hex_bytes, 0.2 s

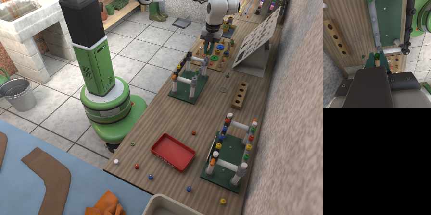R 246 627 970, 0 100 0, -91 0 42, 17. Base. Camera 837, 1 74 68, 100 -1 0

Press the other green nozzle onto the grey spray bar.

81D82D7FA7F3804832FFF800800800
